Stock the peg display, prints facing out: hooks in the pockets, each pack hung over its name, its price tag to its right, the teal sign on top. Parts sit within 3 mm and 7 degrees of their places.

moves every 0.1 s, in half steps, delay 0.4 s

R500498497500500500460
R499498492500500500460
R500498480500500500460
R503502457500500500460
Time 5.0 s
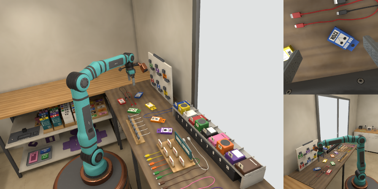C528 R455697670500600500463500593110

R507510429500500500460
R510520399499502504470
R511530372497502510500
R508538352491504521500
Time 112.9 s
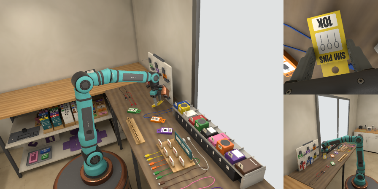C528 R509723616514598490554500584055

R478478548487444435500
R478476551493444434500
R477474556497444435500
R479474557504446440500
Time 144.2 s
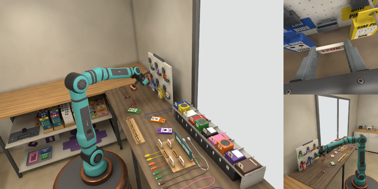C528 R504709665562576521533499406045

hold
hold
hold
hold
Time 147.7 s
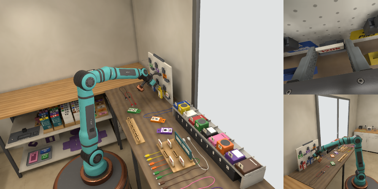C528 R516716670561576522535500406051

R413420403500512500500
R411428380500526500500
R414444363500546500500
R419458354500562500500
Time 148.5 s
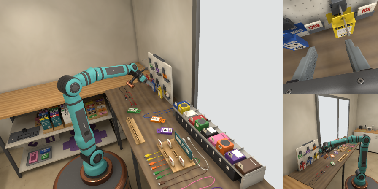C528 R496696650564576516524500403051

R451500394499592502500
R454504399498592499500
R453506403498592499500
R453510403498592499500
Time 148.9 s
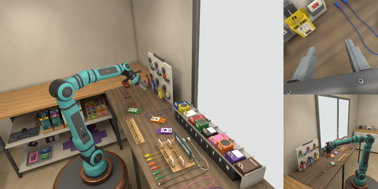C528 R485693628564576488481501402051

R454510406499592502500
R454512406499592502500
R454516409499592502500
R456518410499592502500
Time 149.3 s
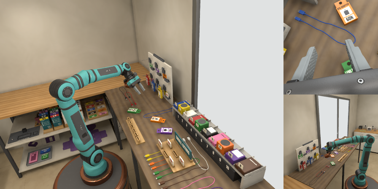C528 R477694612551576459437501422051

R457520411499592502500
R458520414499592502500
R459522415497592500500
R461524417497592500500
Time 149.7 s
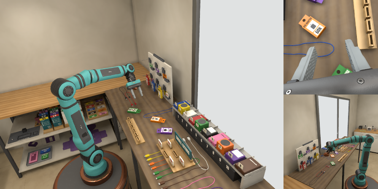C528 R470696597525576440407500462051

R464524419498592499500
R466526420500590500500
R469526423500590500500
R472526422500590500500
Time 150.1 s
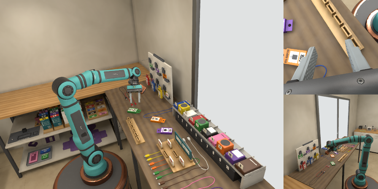C528 R463699583492576436401500512051

R475526425500590500500
R479526426500588500500
R482528428500588500500
R488530427499588502500
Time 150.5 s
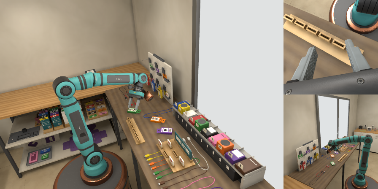C528 R458704571462576447419500558051

R492528428500588500500
R495528428500588500500
R500528429500588500500
R505528428500588500500
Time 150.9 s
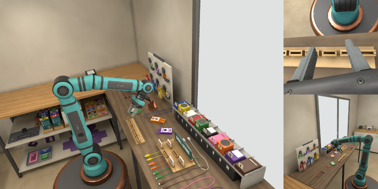C528 R454708559441576472457500590051

R512526429498588499500
R516524427498588499500
R521524428498588499500
R525522426500590500500
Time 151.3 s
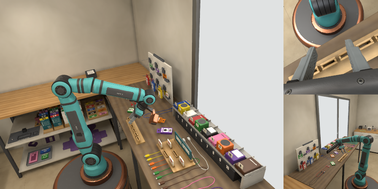C528 R454713547435576504506499600051

R530520425500590500500
R536518424500588500500
R539516424497588500500
R544514423497588500500
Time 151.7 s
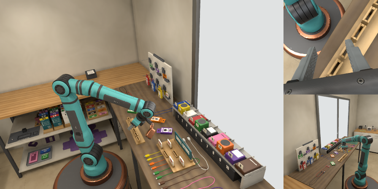C528 R456718536444576535553500585051

R547512423498588499500
R551510421500588500500
R554508420500590500500
R557504420500590500500
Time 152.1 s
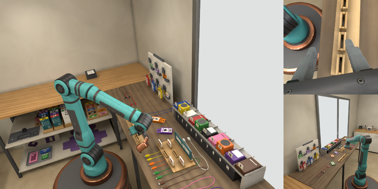C528 R462721524468575557587500549051

R558502421498590499500
R561498421498590499500
R566496417498590499500
R570492413498590499500
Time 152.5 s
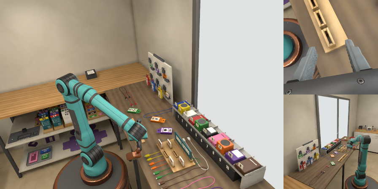C528 R470723511498575566600501502051

R578488403498588499500
R585482397498588499500
R597478388498582499500
R605472384498574499500
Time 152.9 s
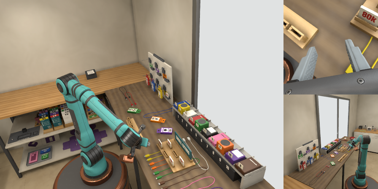C528 R480723498530575559589501454051

R603472393498556499500
R595472407498538499500
R574480434498520499500
R553488458498510499500
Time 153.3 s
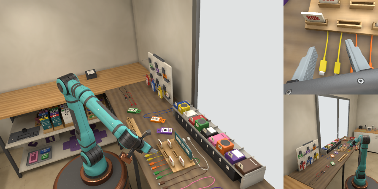C528 R493722482553576538557501418051

R530494480
hold
hold
hold
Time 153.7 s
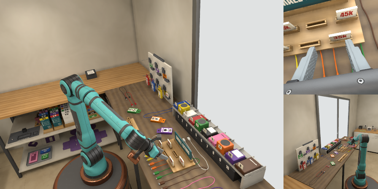C528 R508718466561576523534501406051

hold
hold
hold
R498496503
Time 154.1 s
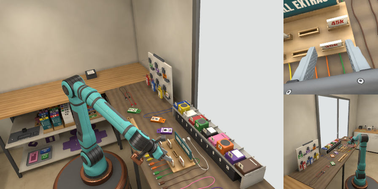C528 R512718463562576521532500405051

R496496505
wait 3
R502508501500500500508
R505518504
R511536506498500499500
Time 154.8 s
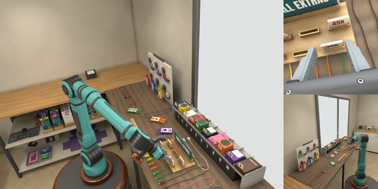C528 R512718464562576521532500405051

R515548507
R515548507
R512540504
R508522503
hold
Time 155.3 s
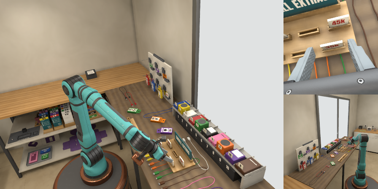C528 R513720464562576521532500405059

hold
hold
hold
R497498500500500500482
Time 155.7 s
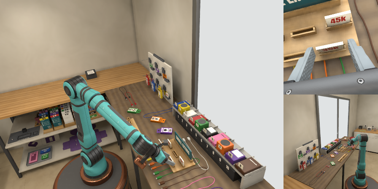C528 R516727465562575521532500405059

hold
hold
hold
hold
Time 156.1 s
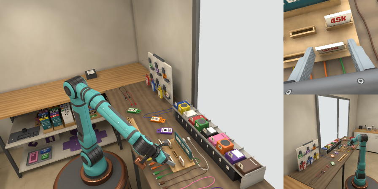C528 R516728465562575521532500405058

R499498502500500500494
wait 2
R499484502
R496472502
R496458502
R491454505
R475460519
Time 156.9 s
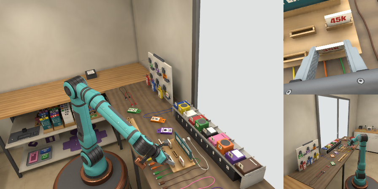C528 R516728465562576521532500405045

R455470536
R428480563
R410482587
R396484612
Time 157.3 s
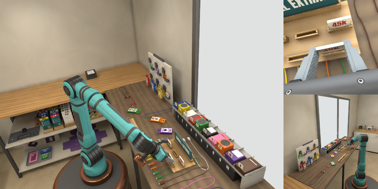C528 R515722465562576521532500405045

R394484628
R395488639500498500500
R401490644502494501500
R408490651502480501500
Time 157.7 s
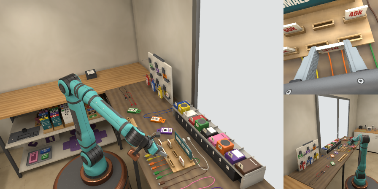C528 R505719475562575521532499405045

R414490653502466501500
R420492656502446501500
R424492654502430501500
R431494644502420501500
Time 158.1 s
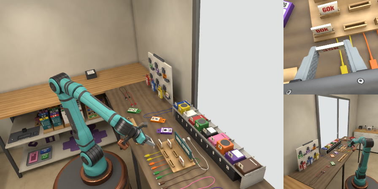C528 R489717497562575521533499406045

R440492630502414501500
R447492618503410500500
R452492607503408500500
R454494599503408500500
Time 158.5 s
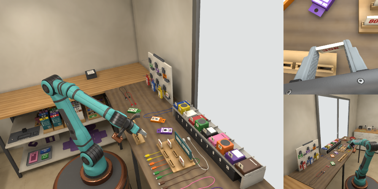C528 R476716522553576538558500419045

R455494594502408501500
R457494591502408501500
R460492591502408501500
R461492589502408501500
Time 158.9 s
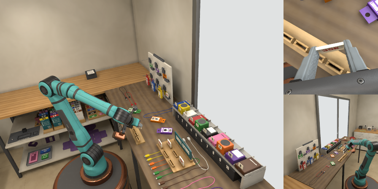C528 R468716541530576558589500455045

R461492586502408501500
R462492585502410501500
R466492583503410500500
R469494582503410500500
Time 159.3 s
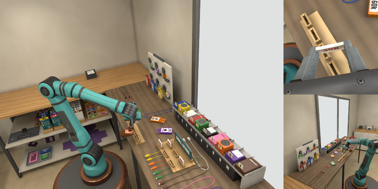C528 R461715556498576565600500503045

R472494582502410501500
R472494582502410501500
R476492580502410501500
R479492580502410501500
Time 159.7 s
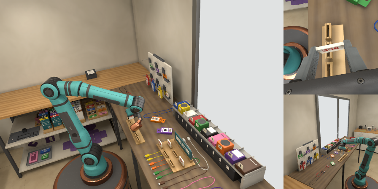C528 R455714569467576556587500550045

R483490581502410501500
R486492580502410501500
R487492579502410501500
R490492578502410501500
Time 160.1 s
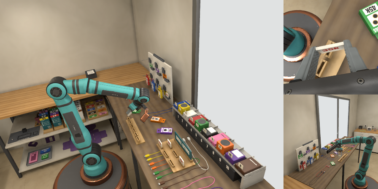C528 R451714582444576534552500585045

R493492578500410500500
R496490580500412500500
R499492580500412500500
R502492580500412500500
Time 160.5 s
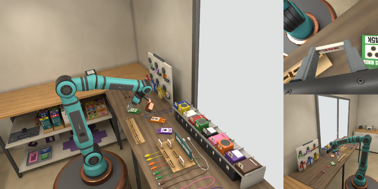C528 R449713594435576503504500600045

R504492579499412502500
R509490580499412502500
R512490583500412500500
R514490584502412501500
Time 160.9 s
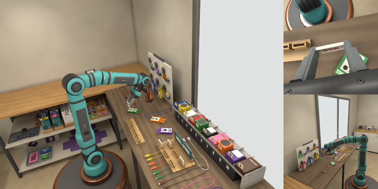C528 R448712607442576471456501590045

R515488585502412501500
R518488585500412500500
R521488587500412500500
R525488588500412500500
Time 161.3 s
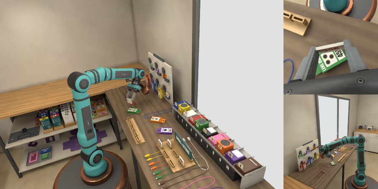C528 R450711620462575446418501558045

R527488589500412500500
R529486590500412500500
R530486592501410498500
R532486593501410498500
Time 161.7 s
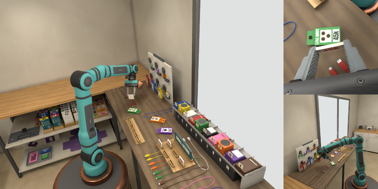C528 R453709634492575435401500512045

R533486594501410498500
R537484597500412500500
R539484596500412500500
R542484596501410498500
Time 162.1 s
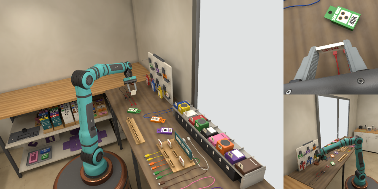C528 R458708649523575439407500464045

R542484596503410500500
R547484597503410500500
R554484600503410500500
R566484604503410500500
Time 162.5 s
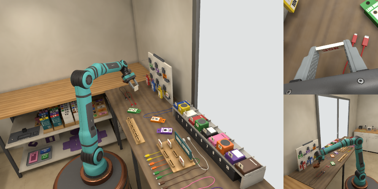C528 R464706665549575457435499424045

R581486608503412500500
R599494607503420500500
R615506599501430498500
R617520581501448498500
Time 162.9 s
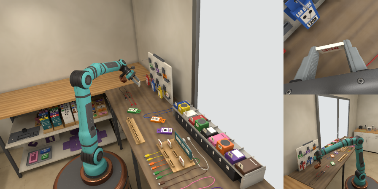C528 R472704681564576486479499402045

R609532559501464498500
R584532535503480500500
R558526520
R532516507
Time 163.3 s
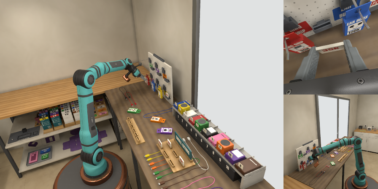C528 R487704698564576514522499403045

hold
R504502498
hold
hold
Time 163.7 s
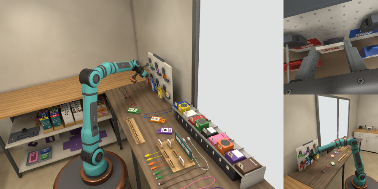C528 R500709705562576522534500406045

hold
R501496496
R501496493
hold
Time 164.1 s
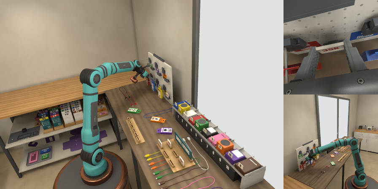C528 R501710705562576522534500406045

hold
hold
R500498497
hold
hold
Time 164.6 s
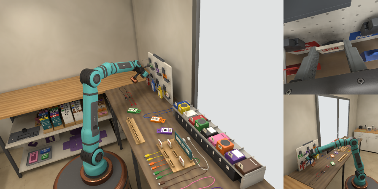C528 R502710705562576522534500406045

R504502498
R510508500498500499500
R510518500
R506524499
R501526498
R500524497
hold
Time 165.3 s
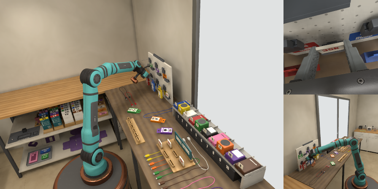C528 R503711705562576522534500406045

hold
hold
hold
R498498499500500500510
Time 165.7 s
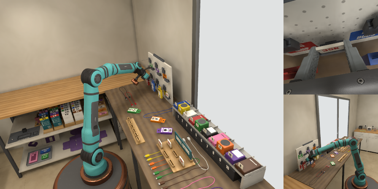C528 R503715705562575522534499406045

R498498499500500500506
hold
hold
hold
hold
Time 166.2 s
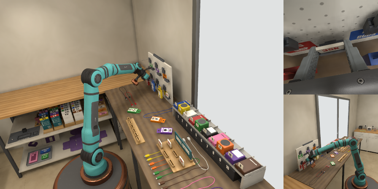C528 R503716705562575522534499406055

R492486494
R483474489
R465452483
R451434475
R441414459502504501500
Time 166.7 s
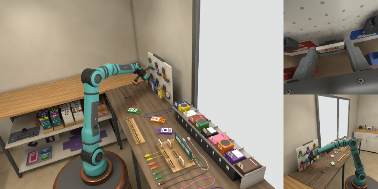C528 R503716705562576522534499406051

R435400437500508503500
R437396408498516509500
R443400380496524515500
R456420354493530525500
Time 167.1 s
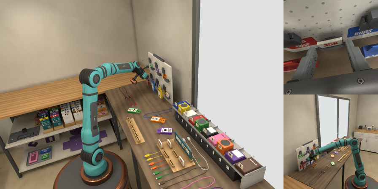C528 R499711703562575522534499406051

R467444337493534532500
R479472327494536541500
R490496323496538545500
R500518323496538548500
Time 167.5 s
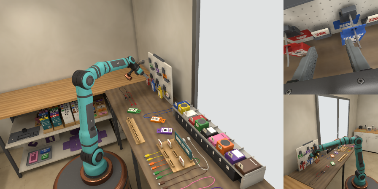C528 R489695691561578517528500404051

R508532324499538547500
R515546330500538548500
R521554332503538548500
R527562338506536548500
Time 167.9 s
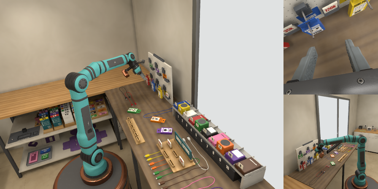C528 R485689665546588505509501400051

R531566342507536546500
R536568346510534546500
R541572349511530544500
R544572352514524544500
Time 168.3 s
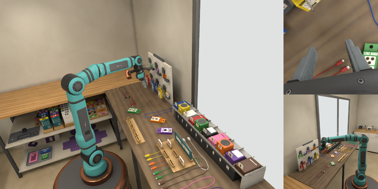C528 R487695638522597498489501401051

R545572353514516544500
R550570354512510540500
R552568358511504534500
R552562371509502525500
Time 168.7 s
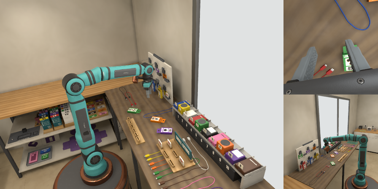C528 R492706614497600502470501404051

R547556387505500516500
R535546416
R521538443
hold
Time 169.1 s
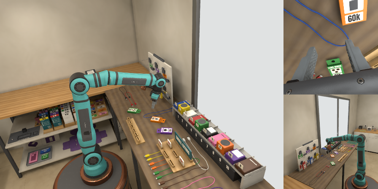C528 R500717592475596511463501407051

hold
R501502496
hold
hold
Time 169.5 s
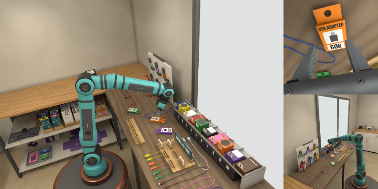C528 R506725576468594514463501407051

hold
hold
hold
R498498503
hold
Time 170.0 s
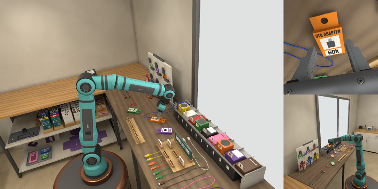C528 R507726575468594513463500407051

hold
hold
R497498500
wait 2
R496508502500500500515
R495518504
R492536504
R492548504
